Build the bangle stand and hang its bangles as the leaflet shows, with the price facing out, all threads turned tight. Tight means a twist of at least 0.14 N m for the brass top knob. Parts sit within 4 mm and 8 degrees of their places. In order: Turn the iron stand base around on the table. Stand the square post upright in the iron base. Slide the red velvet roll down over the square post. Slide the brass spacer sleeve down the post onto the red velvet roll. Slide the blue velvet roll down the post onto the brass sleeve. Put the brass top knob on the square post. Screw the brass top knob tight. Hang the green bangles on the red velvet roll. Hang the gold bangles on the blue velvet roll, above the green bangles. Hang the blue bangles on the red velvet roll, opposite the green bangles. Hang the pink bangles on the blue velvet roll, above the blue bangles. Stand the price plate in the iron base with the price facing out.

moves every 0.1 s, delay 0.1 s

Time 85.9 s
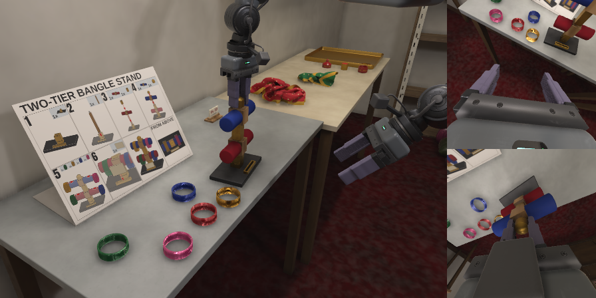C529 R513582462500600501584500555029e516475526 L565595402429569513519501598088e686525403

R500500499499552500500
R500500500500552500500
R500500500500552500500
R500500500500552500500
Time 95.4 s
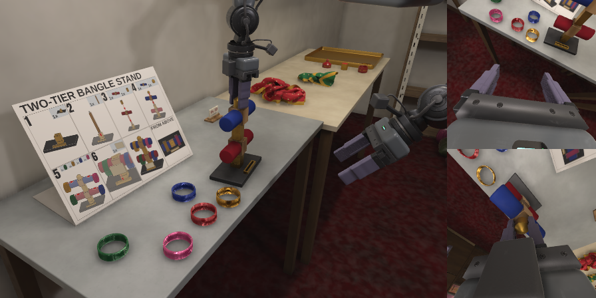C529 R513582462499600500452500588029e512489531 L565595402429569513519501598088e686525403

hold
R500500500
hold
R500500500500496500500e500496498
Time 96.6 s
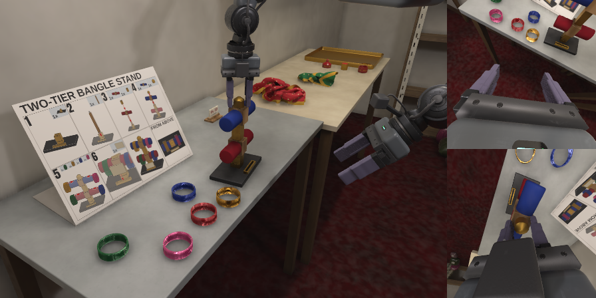C529 R513582462500600499404500471038e514478528 L565595402429569513519501598088e686525403

R500500500500447500500
R500500500500447501500
R500500500500447501500
R500499500500447500500e503494497
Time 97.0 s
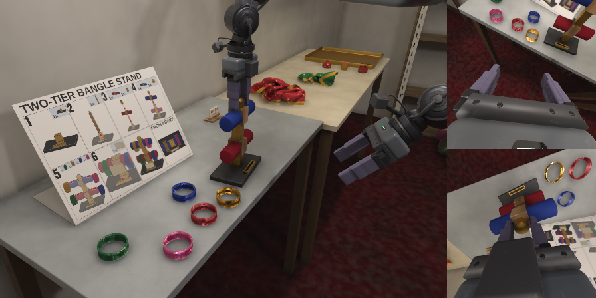C529 R513582462500600499456499410038e517472525 L565595402429569513519501598088e686525403

R500500500500447500500e501499499
R500500500500447500500e500501500
R500500500500447500500e500500500
R499500500500447500500e500499500
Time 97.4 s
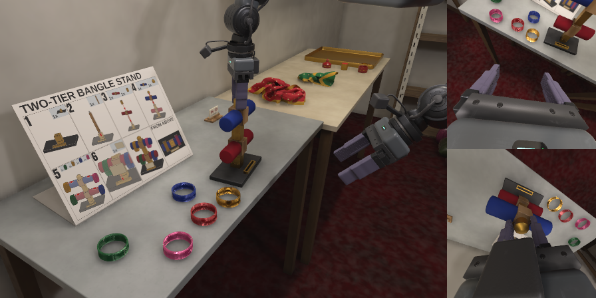C529 R513582462501600500536500407038e517471525 L565595402429569513519501598088e686525403

R500500500500447500500e501498499
R500500500500447500500e500500500
R500500500500447501500e500501500
R500500500500446501500e500500500
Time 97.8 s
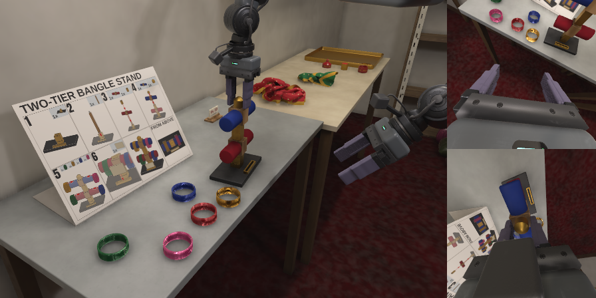C529 R513582462500600500593500463038e517471524 L565595402429569513519501598088e686525403

R500500500500446500500e501498499
R499500500500447500500e500500500
R500500500500447500500e500500500
R500500500500447500500e500499500
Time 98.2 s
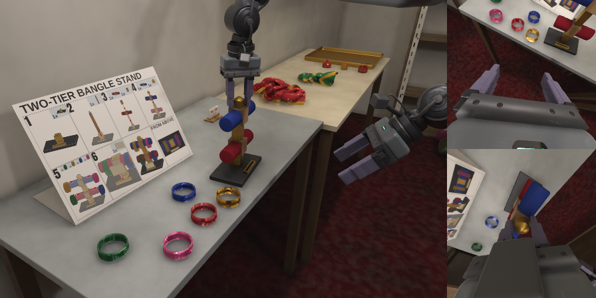C529 R513582462500600500590500543038e517471524 L565595402429569513519501598088e686525403

R500500500500447500500e501498499
R500500500500447500500e500500500
R500500500500447500500
R500500500500451500500
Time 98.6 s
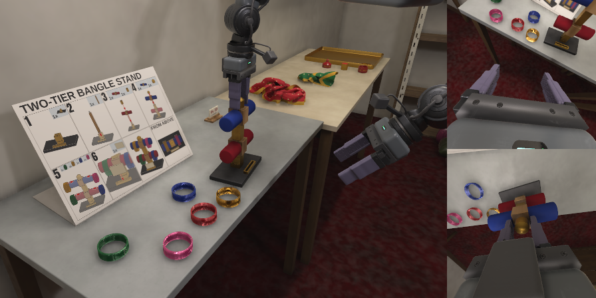C529 R513582462500600500530500595038e518469524 L565595402429569513519501598088e686525403

R500499500500470500500e504494496
R500500500500490500500
hold
R500500500500500500462
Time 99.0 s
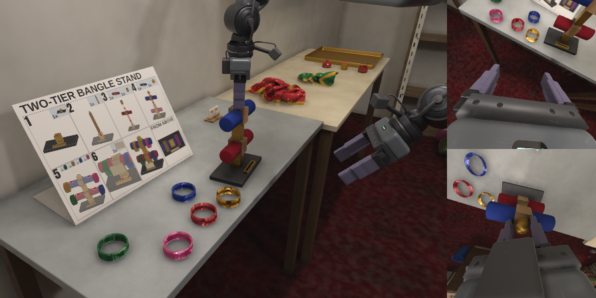C529 R513582462500600500503500600038e519468523 L565595402429569513519501598088e686525403

hold
hold
hold
hold
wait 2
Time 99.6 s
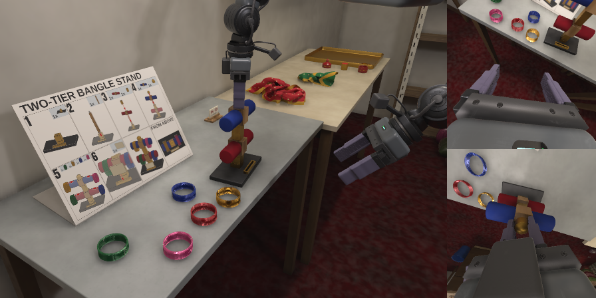C529 R513582462500600500503500600029e519468523 L565595402429569513519501598088e686525403

hold
R500500500500523500500
R500500500500546500500
R500500500500553500500
R500500500500554500500
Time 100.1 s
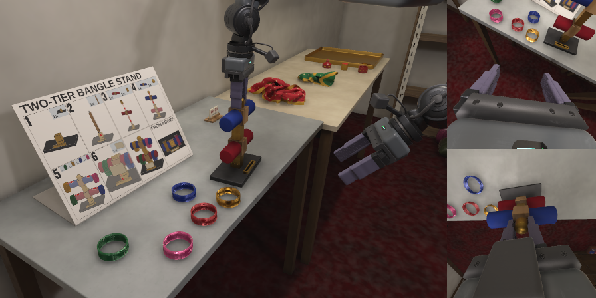C529 R513582462499600500555500583029e517472525 L565595402429569513519501598088e686525403

R500500500500554500500
R500500500500554500500
R500500500500554499500
R500500499500554500500
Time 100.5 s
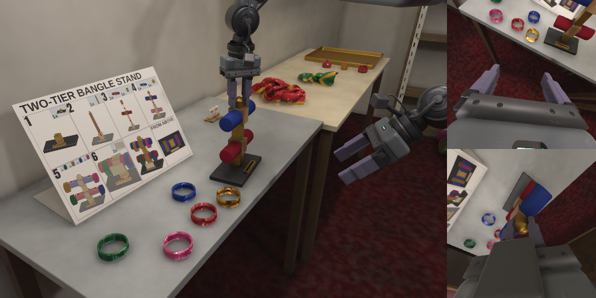C529 R513582462500600500599500515029e514480528 L565595402429569513519501598088e686525403

R501500499500553500500
R500500500499553500500
R500500500499554500500e497507504
R500500499499554500500e499500501
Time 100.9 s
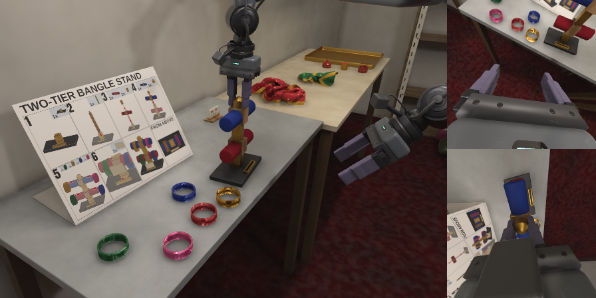C529 R513582462500600500578500437029e513485530 L565595402429569513519501598088e686525403

R500500499500554500500e500500499
R500500499500554500500e501500501
R500500500499554500500e498500502
R500500500499554500500e498501502
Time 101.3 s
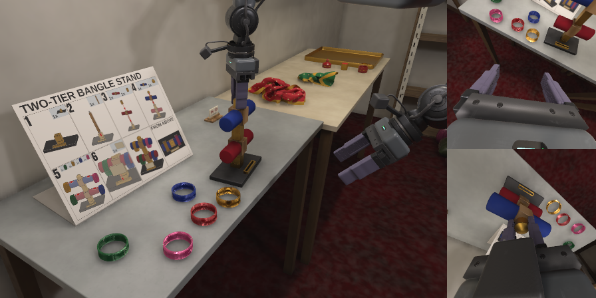C529 R513582462500600500506500400029e513485530 L565595402429569513519501598088e686525403

R500500499499554500500e499500501
R500500499499554500500e498501500
R500500499499553500500e499499501
R500500499499554500500e499501502
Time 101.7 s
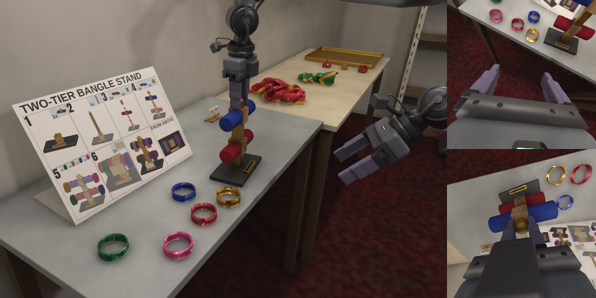C529 R513582462500600500430500428029e513485530 L565595402429569513519501598088e686525403

R499500500499554500500e498501502
R499500500499554500500e498502502
R499500500500554500500e500500500
R500500500500554500500e500499499
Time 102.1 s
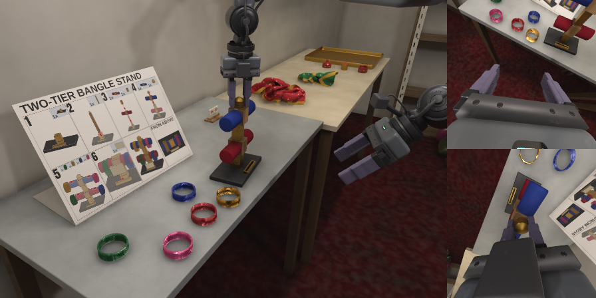C529 R513582462500600499401500513029e513486530 L565595402429569513519501598088e686525403

R500500500500554500500e500502501
R500500500500551500500e500500499
R500500500500532500500
R500500500500511500500e500496498
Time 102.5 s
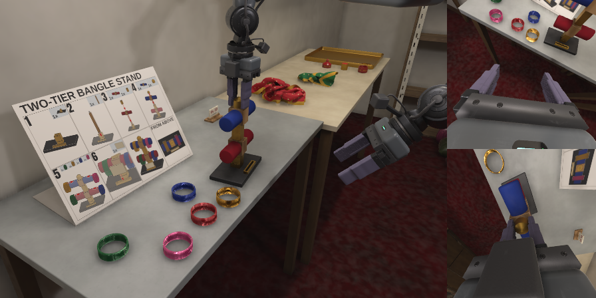C529 R513582461499600499424500565029e513486530 L565595402429569513519501598088e686525403

hold
hold
R500500500500501500508
hold
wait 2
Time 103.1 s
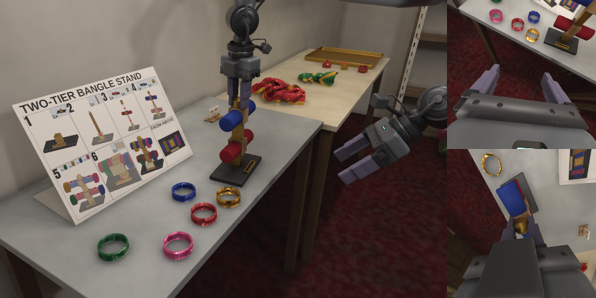C529 R513582462500600499425500566029e513485530 L565595402429569513519501598088e686525403

hold
hold
hold
R500500500500491500500
R500500500500482500500
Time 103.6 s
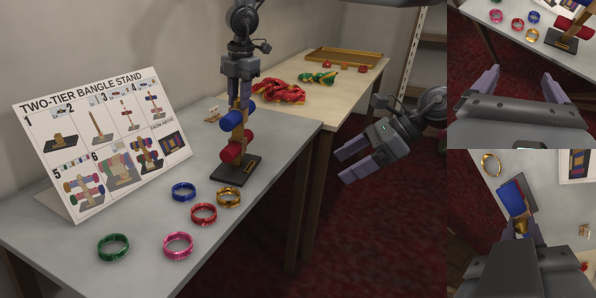C529 R513582462500600499424500565029e513484530 L565595402429569513519501598088e686525403

R500500500500487500500
R500500500500496500517
hold
hold
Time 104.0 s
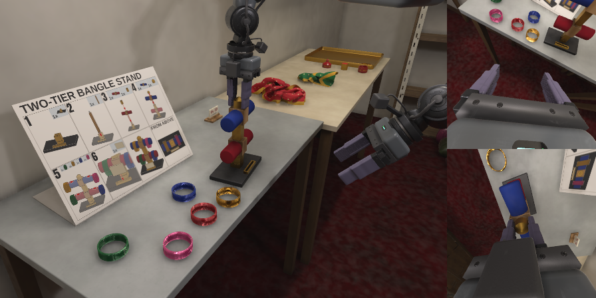C529 R513582461500600499415500553029e513484529 L565595402429569513519501598088e686525403

hold
hold
hold
hold
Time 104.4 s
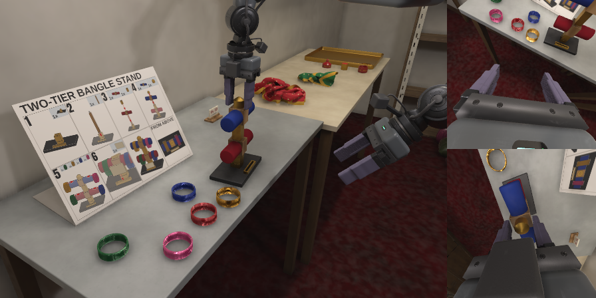C529 R513582461500600499415500553047e513484529 L565595402429569513519501598088e686525403

hold
R500498500
R500495500
R500486501
R500478503
R499474508e494480512
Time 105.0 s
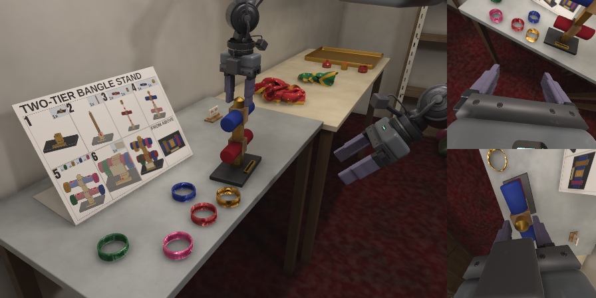C529 R513578462500600499415500553047e512480531 L565595402429569513519501598088e686525403

R498475516e494472516
R497486529500500501500e489479527
R498498539499500502500e485491537
R499509545499500502500
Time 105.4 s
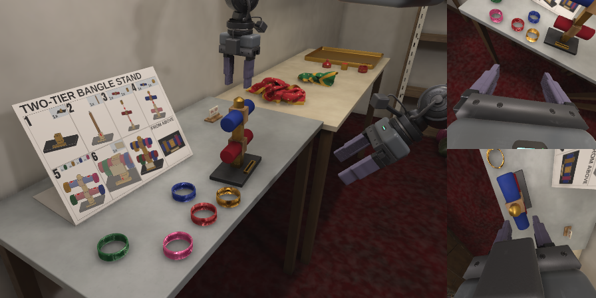C529 R512570471498600499415499553047e507472543 L565595402429569513519501598088e686525403

R498516545499500502504
R499520544498500502500
R499522545498500502509
R499524544499500502500e494509537
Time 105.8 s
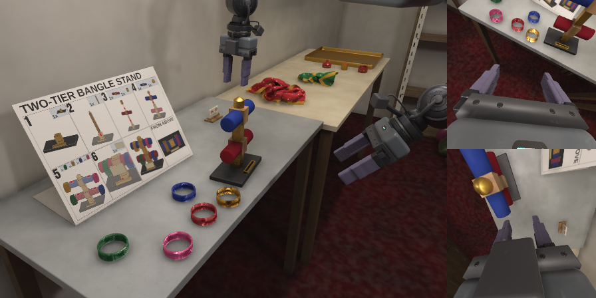C529 R512577492495600496415498553049e502476562 L565595402429569513519501598088e686525403

R499526542499500502505e496510536
R500528540498500502500e498513534
R501528538498500502505e499515533
R501525531
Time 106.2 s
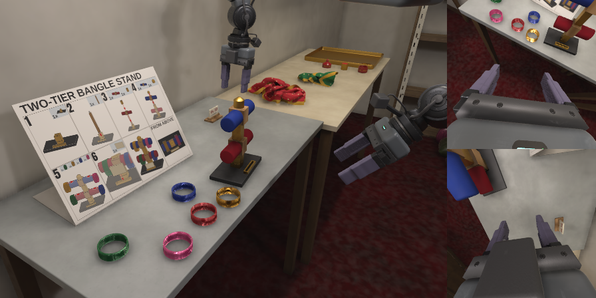C529 R511589510491599494415496553065e501482577 L565595402429569513519501598088e686525403

R501521523499500501505
R501514514
R500506507500500501500
hold
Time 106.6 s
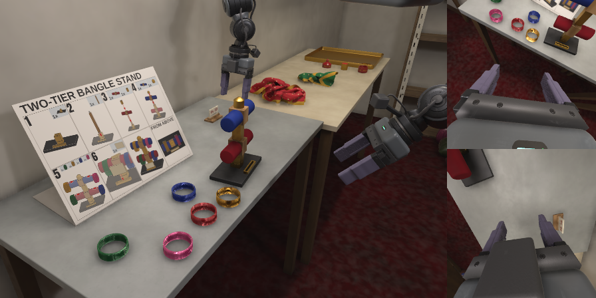C529 R512597519490599492415496553070e502486583 L565595402429569513519501598088e686525403

hold
hold
B500501497
B501506489
B502512477
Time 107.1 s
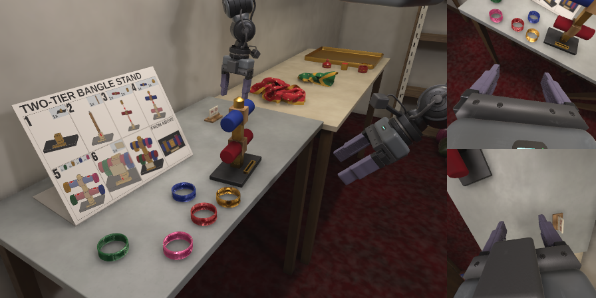C529 R512597520490599493416495554070e503486584 L565595402429569514520501598088e685525401

B504519465
B505524454
B506529445
B507533438
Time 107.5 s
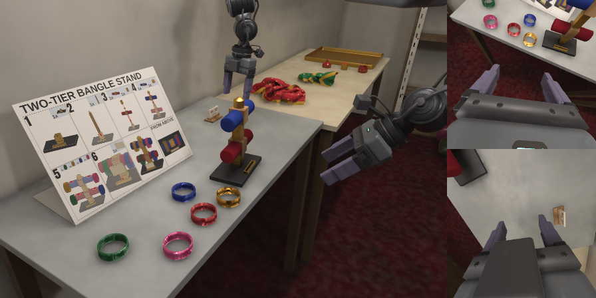C529 R515597525489599494423495563070e515486590 L553595401431569522532501595088e670525384

B508536432
B508537428
B508538425
B509539425
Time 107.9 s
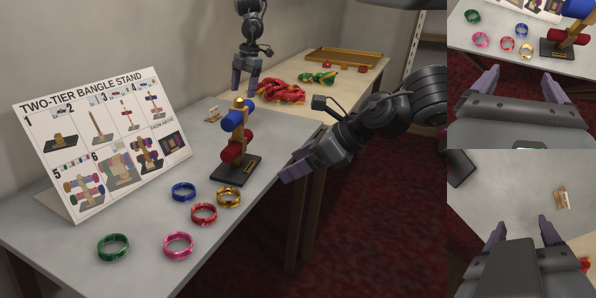C529 R521597532488599496438495578070e537486596 L532595403438569536551501586088e642525361

B509538428
B508535432
B507532437
B506528445
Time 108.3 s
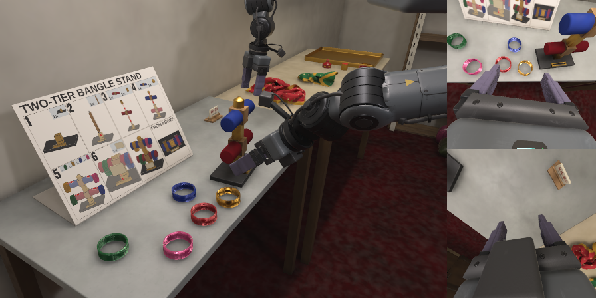C529 R530597538487599499457495590070e558486597 L512595410447569549569501572088e611525345

B505524455
B503518465
B502512476
B501506488
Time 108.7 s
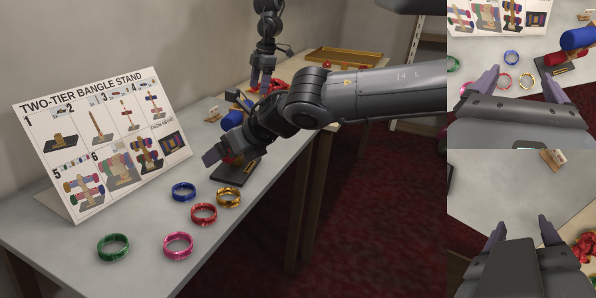C529 R535597540487599501469495595070e569486596 L500595416454569556578501563088e593525339

hold
hold
hold
hold
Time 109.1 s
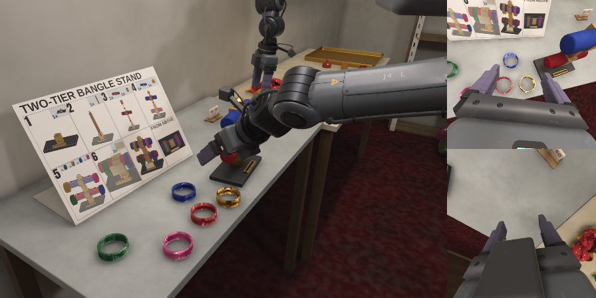C529 R536597541487599501470495595070e570486596 L500595417455569556579501562088e592525339

hold
L498500499
L495500497
L488500492500498500500
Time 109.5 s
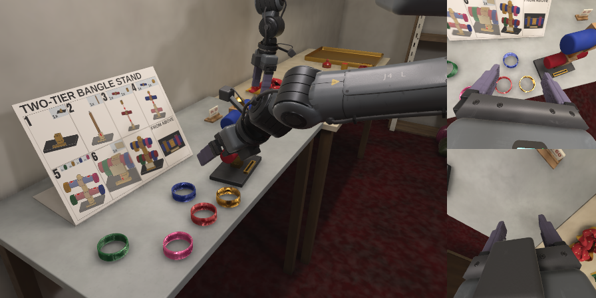C529 R536597541487599501470495595070e570486596 L499595416455569556579501562088e591525339

L480501487500495500500
L471502481499491500500
L465502477499488500500
L462503474500485500500
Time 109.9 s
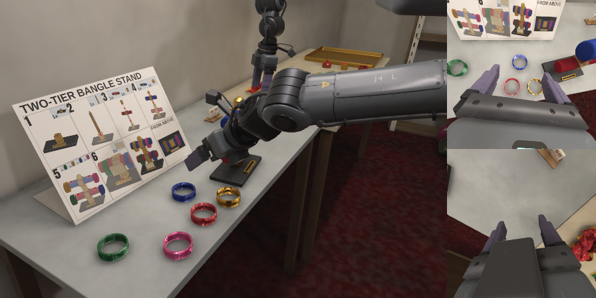C529 R536597541487599501470495595070e570486596 L489595409449570551572502569088e588528341

L462505474500483500500
L462506474500482501500
L462507474500482501500
L463510474500482502500e490519518
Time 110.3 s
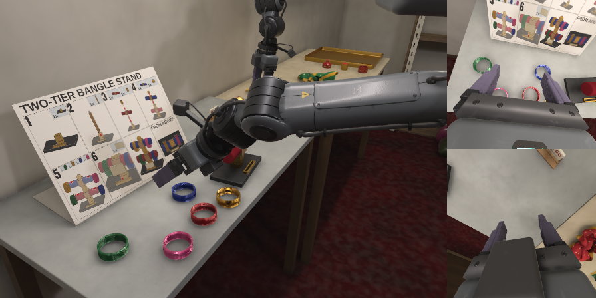C529 R536597541487599501470495595070e570486596 L472598398438569536552502586088e583534346

L463511474500482503500e489521520
L466515476501482503500e488520521
L467518476501482503500e487519523
L471523479501483504500
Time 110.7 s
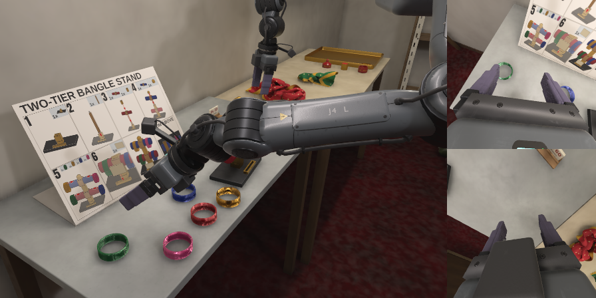C529 R536597541487599501470495595070e570486596 L455604387428566519527502596088e577543356

L476526482502485504500
L484526487501488503500
L490521491500492503500
L495514496500495502500
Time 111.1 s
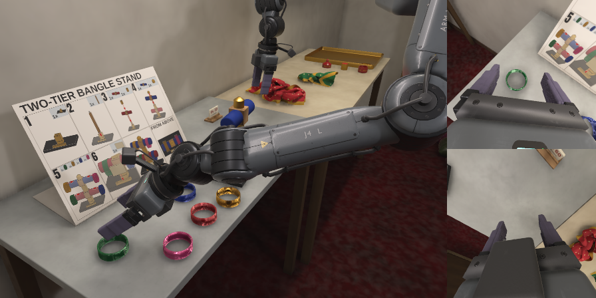C529 R536597541487599501470495595070e570486596 L446615380422563505506500600088e572549366

L498507498
L499503499
hold
hold
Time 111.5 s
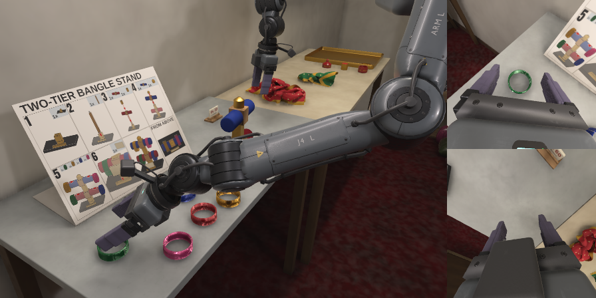C529 R536597541487599501470495595070e570486596 L445618379421561502503500600088e571549367

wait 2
L500502500
L498506501500500500497
L496513502
L494519502
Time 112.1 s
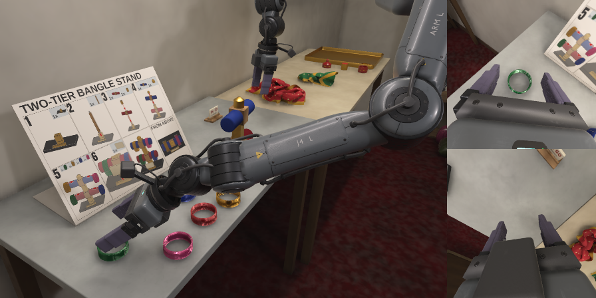C529 R536597541487599501470495595070e570486596 L444620379421562502503500600088e569550369

L496521500
L499520500500500500495
L500514500
L500507500500500500495
